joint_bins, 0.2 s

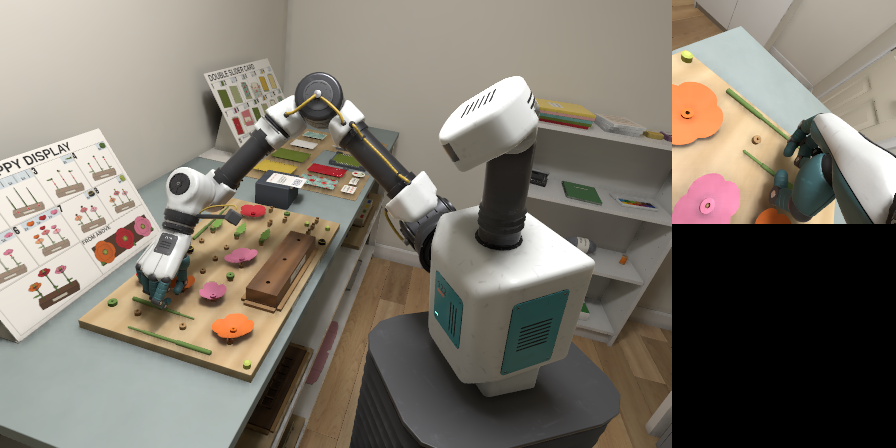R joints -28 143 99 17 32 78, 565 -243 57, 3 -3 -100, 50 87 -1, 8, tips 17 30 107, 18 64 107, 6 43 74, -10 40 66, -21 39 59. Torso joints 178. Base. Camera 494 439 618, -30 -82 -49, -95 28 11

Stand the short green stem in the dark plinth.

125 129 131 136 121 131 22 128 128 128 128 128 128 128 128 128 128 128 128 128 128 128 128 128 128 128
